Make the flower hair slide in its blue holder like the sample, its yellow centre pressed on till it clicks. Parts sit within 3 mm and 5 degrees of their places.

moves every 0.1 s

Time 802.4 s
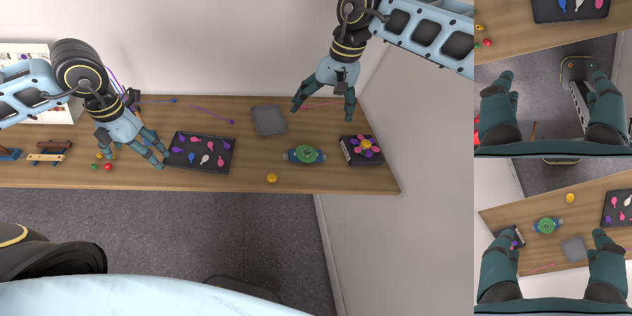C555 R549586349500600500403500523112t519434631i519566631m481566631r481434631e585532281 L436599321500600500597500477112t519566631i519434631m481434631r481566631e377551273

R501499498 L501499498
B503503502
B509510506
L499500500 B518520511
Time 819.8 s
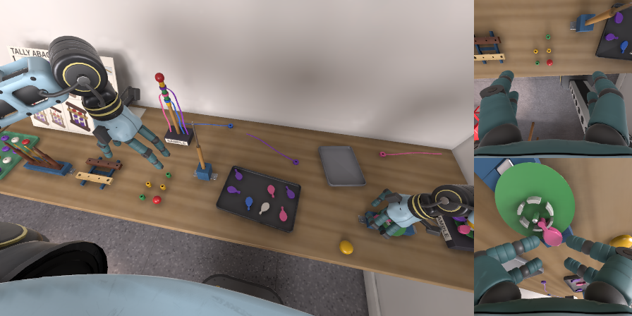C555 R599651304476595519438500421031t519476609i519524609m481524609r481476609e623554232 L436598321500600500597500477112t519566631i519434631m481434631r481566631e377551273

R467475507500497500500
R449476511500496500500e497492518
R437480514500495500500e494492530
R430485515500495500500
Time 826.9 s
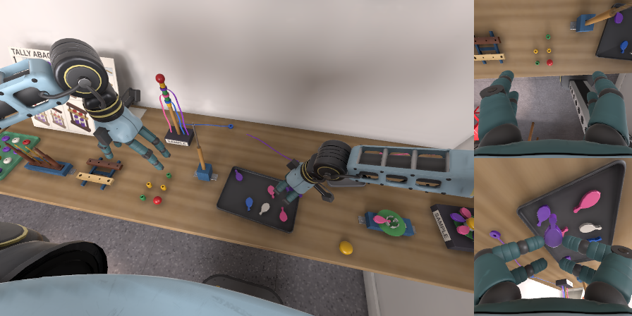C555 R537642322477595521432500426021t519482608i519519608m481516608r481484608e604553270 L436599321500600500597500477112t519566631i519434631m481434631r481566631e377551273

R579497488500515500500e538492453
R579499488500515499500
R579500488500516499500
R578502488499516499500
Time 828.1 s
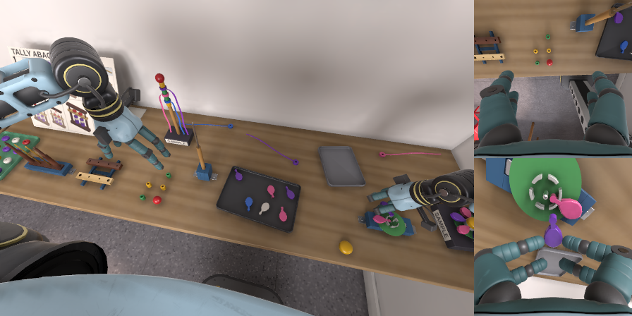C555 R606647314489595529406500465021t519482608i519519608m481516608r481484608e623552235 L436598321500600500597500477112t519566631i519434631m481434631r481566631e377551273

R507508498500502500500
R502506499
R500505499
R500503499
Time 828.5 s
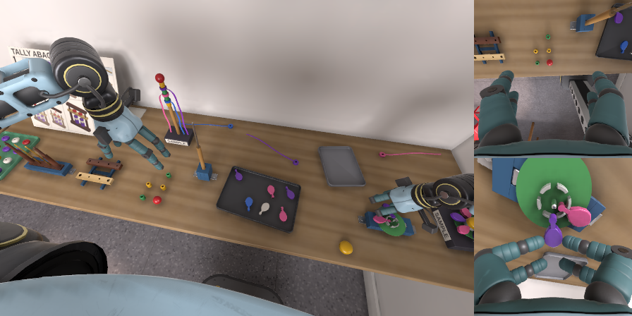C555 R607649314489595529406500467021t519482608i519519608m481516608r481484608e623553235 L436598321500600500597500477112t519566631i519434631m481434631r481566631e377551273

R500502499
R500501499
hold
hold
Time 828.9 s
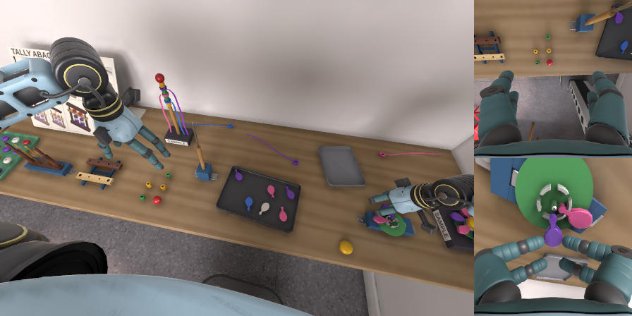C555 R608650314489595529406500467021t519482608i519519608m481516608r481484608e623553235 L436598321500600500597500477112t519566631i519434631m481434631r481566631e377551273

hold
hold
R499500499
R498500499
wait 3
R499500499
R499501499
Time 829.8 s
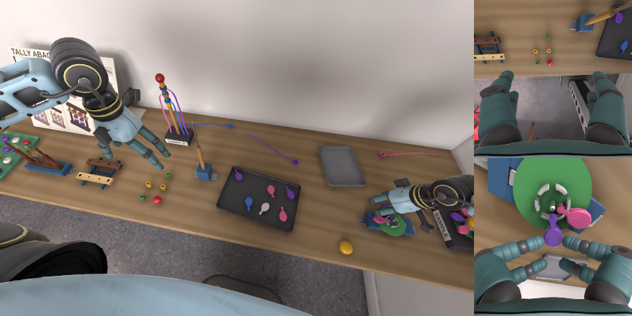C555 R607650314489595529406500467021t519482608i519519608m481516608r481484608e623553236 L436598321500600500597500477112t519566631i519434631m481434631r481566631e377551273

R499502499
R500503499
R500503499
R500503499
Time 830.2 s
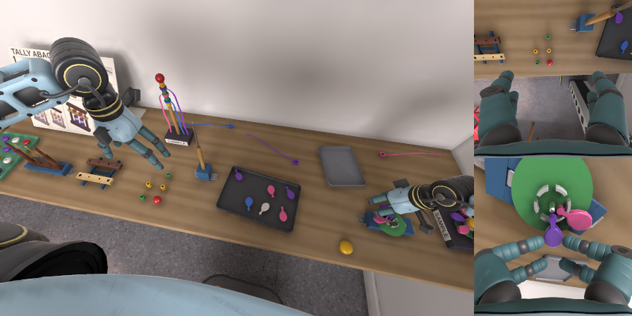C555 R607651314489595529406500467021t519482608i519519608m481516608r481484608e623554236 L436598321500600500597500477112t519566631i519434631m481434631r481566631e377551273

hold
hold
hold
hold
R499501499
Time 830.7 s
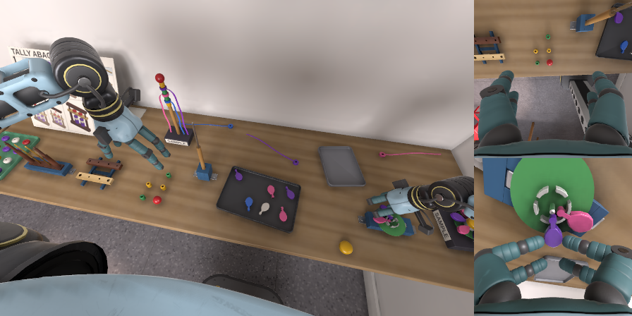C555 R607652314489595529406500467021t519482608i519519608m481516608r481484608e622554236 L436598321500600500597500477112t519566631i519434631m481434631r481566631e377551273

R499502499
R500503499
R500503500
hold
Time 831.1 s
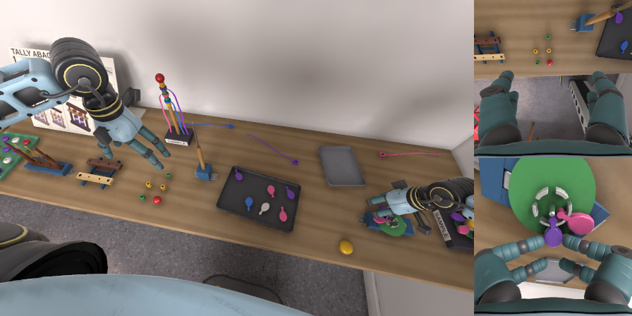C555 R607653314489595529406500467021t519482608i519519608m481516608r481484608e622554237 L436598321500600500597500477112t519566631i519434631m481434631r481566631e377551273

hold
R500500499
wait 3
Rt500499500i500499500
Rt500498500i500502500m500502500r500498500
Rt500495500i500505500m500505500r500495500
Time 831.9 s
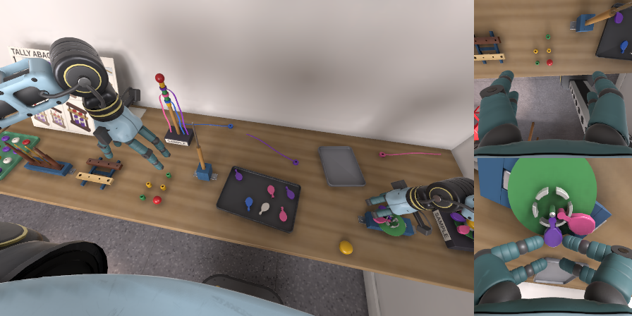C555 R607653314489595529406500467023t519481608i519520609m481517608r481483608e622554237 L436598321500600500597500477112t519566631i519434631m481434631r481566631e377551273

hold
Ri500502500m500505500r500495500
Ri500501500
Rm500503501r500497501
R499497499t500500501
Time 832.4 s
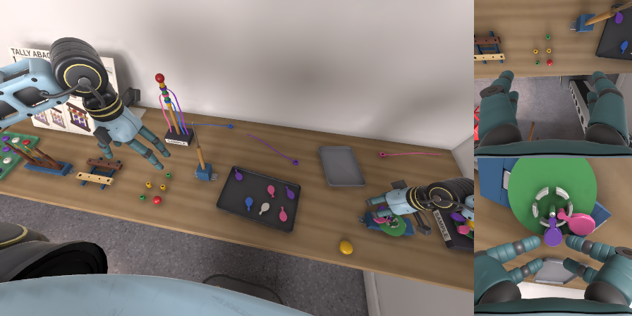C555 R607653314489595529406500467030t519477608i519523609m481522608r481478608e622554237 L436598321500600500597500477112t519566631i519434631m481434631r481566631e377551273

R499491499
R491483502
R476476506500499500500
R458475511
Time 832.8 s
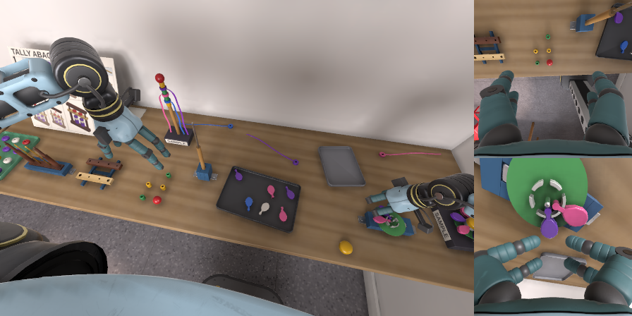C555 R604649314489595529406500467030t519477609i519523609m481523609r481477609e622553236 L436598321500600500597500477112t519566631i519434631m481434631r481566631e376551273

R444478515500498500500
R435483518
R430488519500498500500
R428491519500498500500
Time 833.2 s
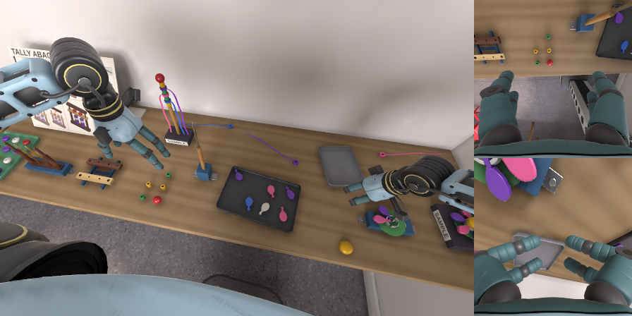C555 R585643320489595529406500465030t519477609i519523609m481523609r481477609e620552244 L436598321500600500597500477112t519566631i519434631m481434631r481566631e377551273

R428493519500498500500
R428495519e475503547
R428496519500498501500e470504548
R428498519500498501500e465506548
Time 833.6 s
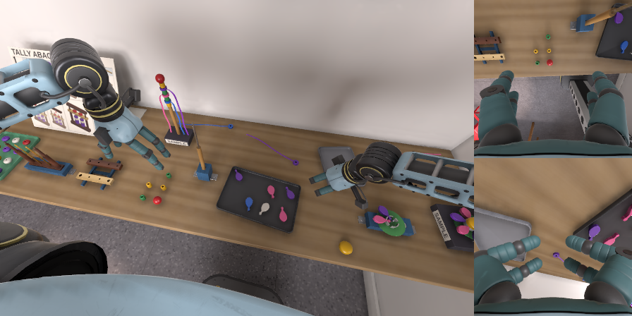C555 R562642326489595528407500463030t519477609i519523609m481523609r481477609e613554259 L436599321500600500597500477112t519566631i519434631m481434631r481566631e377551273

R428500519e460508547
R428501519501498500500e456507545
R428502518501498500500
R428503518501498500500
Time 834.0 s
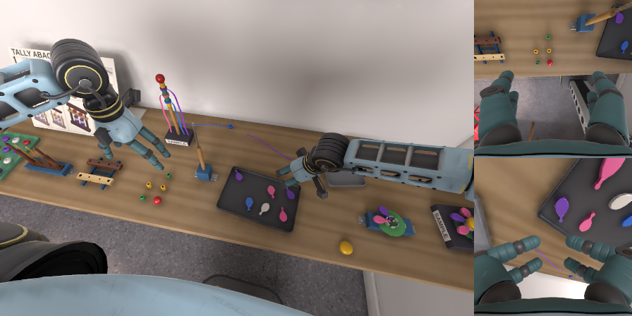C555 R538642332489595528408500461030t519477609i519523609m481523609r481477609e599556274 L436599321500600500597500477112t519566631i519434631m481434631r481566631e377551273

R429505519501498501500
R429507519501498501500
R429510519501498501500e437517524
R433513517e437517518
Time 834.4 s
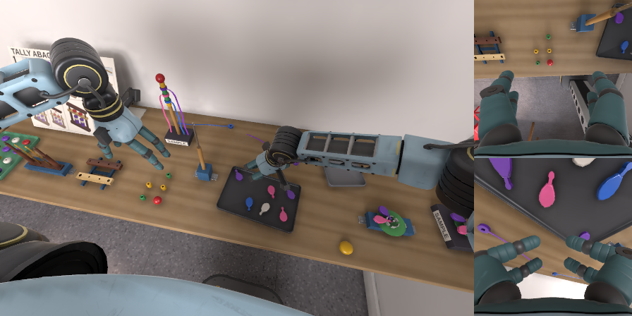C555 R515644339488595528409500459030t519477609i519523609m481523609r481477609e580561284 L436599321500600500597500477112t519566631i519434631m481434631r481566631e377551273

R440516515501498501500e439519512
R453518512e448518506
R469517508
R484514504501499500500
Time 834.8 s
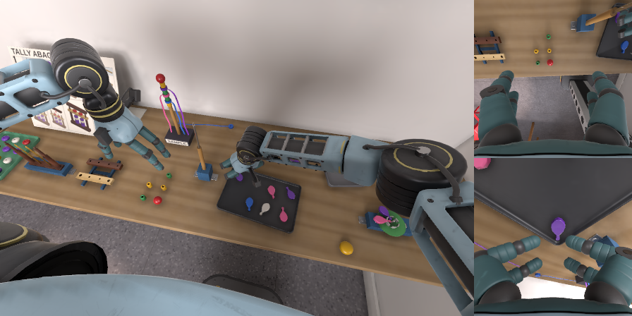C555 R498650343487595527409500458030t519477609i519523609m481523609r481477609e563567287 L436599321500600500597500477112t519566631i519434631m481434631r481566631e377551273

R494510502
hold
hold
hold
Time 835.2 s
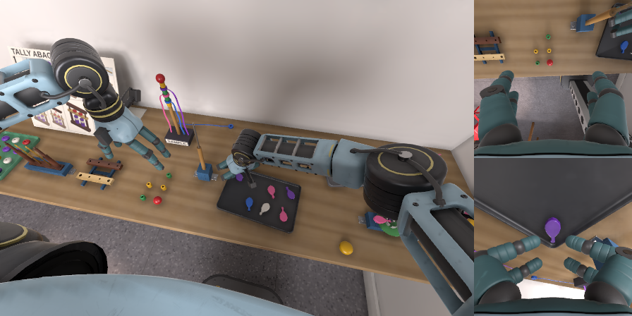C555 R496653344487595528410500457030t519477609i519523609m481523609r481477609e559568286 L436599321500600500597500477112t519566631i519434631m481434631r481566631e377551273

R501500499
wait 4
R502499499
hold
hold
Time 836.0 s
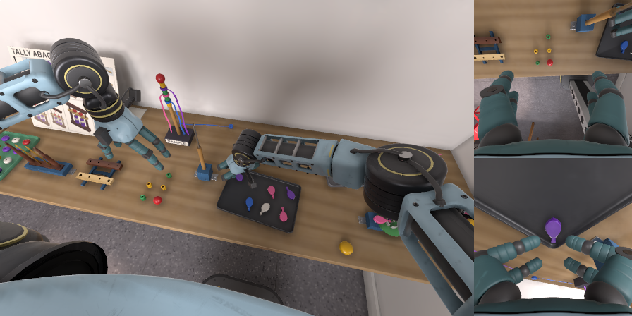C555 R496653344487595528410500457030t519477609i519523609m481523609r481477609e560568286 L436599321500600500597500477112t519566631i519434631m481434631r481566631e377551273

hold
hold
R501504498
R501509498
R501513498
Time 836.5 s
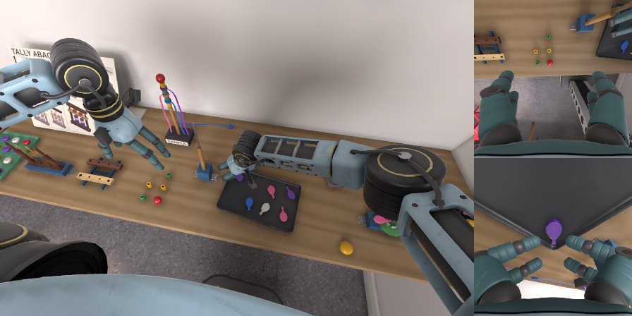C555 R496654344487595528410500457030t519477609i519523609m481523609r481477609e559569286 L436599321500600500597500477112t519566631i519434631m481434631r481566631e377551273

R501514499
R500512498
R500509499
R500506498
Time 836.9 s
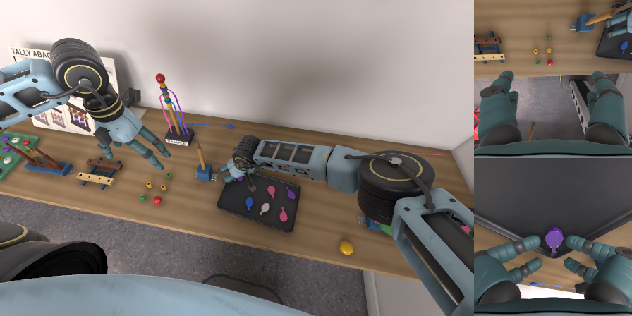C555 R496658343487595528410500457030t519477609i519523609m481523609r481477609e558572285 L436599321500600500597500477112t519566631i519434631m481434631r481566631e377551273

hold
hold
Rt500499500
Ri500500501
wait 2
Rt500504501i500496501m500495500r500505500
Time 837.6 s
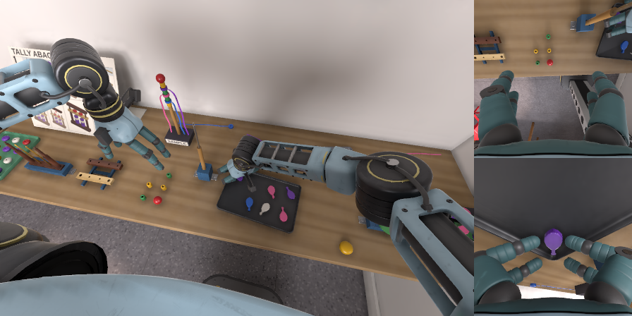C555 R496659344487595528410500457030t519477609i519523608m481523609r481477609e557572285 L436599321500600500597500477112t519566631i519434631m481434631r481566631e377551273

hold
Rt500505500i500495500m500495500r500505500
Ri500498500m500498500r500502500
Ri500498499m500498499r500502499
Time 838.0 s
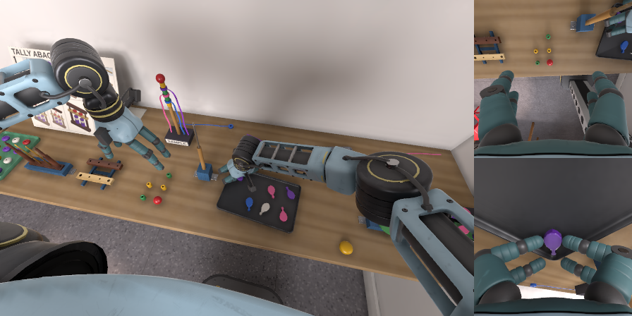C555 R496659344487595528410500457022t519481609i519519608m481518609r481482609e557572285 L436599321500600500597500477112t519566631i519434631m481434631r481566631e377551273

Ri500498499m500498499r500502499
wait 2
R501495499
R503487498500499500500
R515476493500496500500t500501500i500498500m500499500r500501500
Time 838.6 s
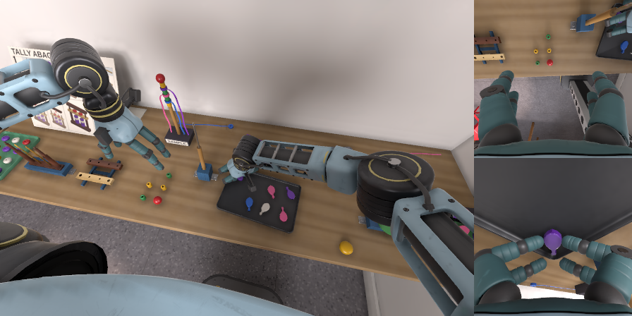C555 R496658343487595528410500457021t519481609i519518608m481517608r481483608e558571286 L436599321500600500597500477112t519566631i519434631m481434631r481566631e377551273

R531468487500492500500
R548468481500488501500t500502499
R559472477500486501500m500499500r500501500
R566478474500485500500
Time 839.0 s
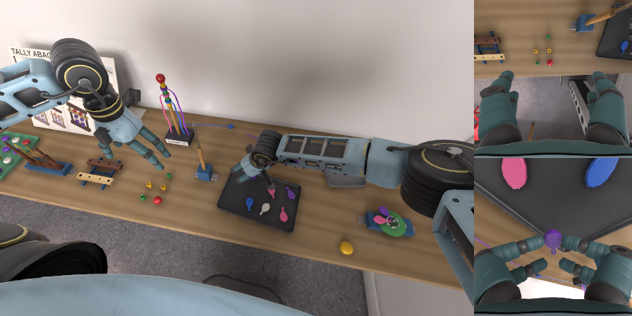C555 R509648339484595527415500447020t519482609i519518609m481516608r481484608e576564285 L436599321500600500597500477112t519566631i519434631m481434631r481566631e377551273

R569482472500485500500i500498499e567478473
R570486471499485500500e562479468
R570489471499485500500
R571491471499485500500
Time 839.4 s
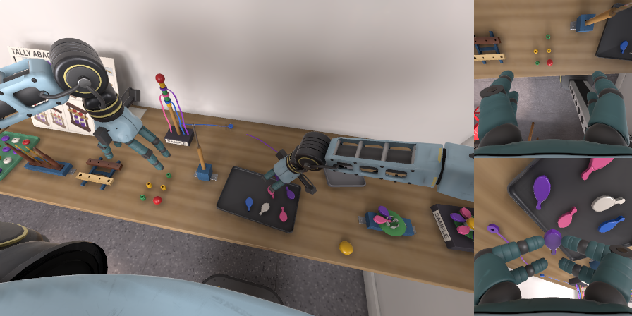C555 R531643331480595524425500434020t519482609i519518609m481515608r481485608e597557275 L436599321500600500597500477112t519566631i519434631m481434631r481566631e377551273

R571493471499485500500
R572494471499485500500
R571496471499485500500
R571498471500485500500e532494450
